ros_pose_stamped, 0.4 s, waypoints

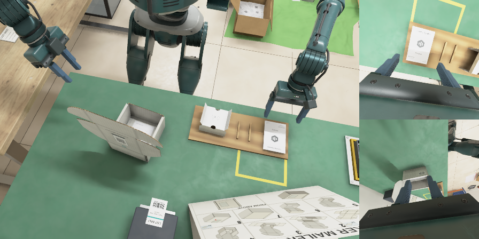R 443 -156 213, 5 42 -90, -99 12 0, 40. L 358 498 93, 25 1 -97, 3 -100 0, 94. Base. Camera 849 246 829, -47 -9 -88, -23 97 3
right_pose: {position: {x: 0.4432, y: -0.1558, z: 0.2130}, orientation: {x: -0.646, y: 0.731, z: 0.146, w: 0.163}}
right_gripper: {position: 0.0402}
left_pose: {position: {x: 0.3582, y: 0.4977, z: 0.0926}, orientation: {x: -0.992, y: -0.016, z: -0.127, w: 0.003}}
left_gripper: {position: 0.0942}
base: {forward: 0.0000, left: 0.0000, turn_left: 0.000}

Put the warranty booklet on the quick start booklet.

right_pose: {position: {x: 0.4433, y: -0.1558, z: 0.2129}, orientation: {x: -0.646, y: 0.731, z: 0.146, w: 0.163}}
left_pose: {position: {x: 0.3733, y: 0.4977, z: 0.0310}, orientation: {x: -0.992, y: -0.016, z: -0.126, w: 0.004}}
